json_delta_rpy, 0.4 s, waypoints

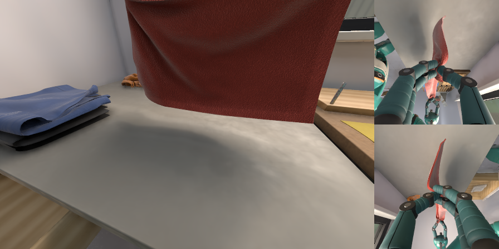R 471 -133 1088, 8 50 -86, -100 9 -4, 0, tips 0 -1 143, 12 1 145, -12 -1 144. L 502 232 1086, 2 -49 -87, 100 -6 6, 0, tips 0 9 145, 12 -6 146, -12 -7 147. Base. Head 14 32. Camera 189 22 979, 83 21 -52, 25 -97 0

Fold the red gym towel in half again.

{"right": {"position": {"x": 40.6, "y": 0.7, "z": -0.1}, "rotation": {"roll": 1.3, "pitch": -0.3, "yaw": 0.2}, "thumb": {"thumb_x": 0.0, "thumb_y": 25.2, "thumb_z": -18.0}, "index": {"index_x": 0.0, "index_y": -21.6, "index_z": -12.9}, "middle": {"middle_x": 0.0, "middle_y": -16.9, "middle_z": -10.0}}, "left": {"position": {"x": 38.0, "y": 18.4, "z": -1.5}, "rotation": {"roll": -1.4, "pitch": 0.2, "yaw": -0.4}, "thumb": {"thumb_x": 0.0, "thumb_y": -31.4, "thumb_z": -20.6}, "index": {"index_x": 0.0, "index_y": 23.5, "index_z": -13.2}, "middle": {"middle_x": 0.0, "middle_y": 25.4, "middle_z": -14.6}}, "base": {"forward": 0.1, "left": 0.0, "turn_left": 0.0}, "head": {"pan": 0.1, "tilt": -0.1}}
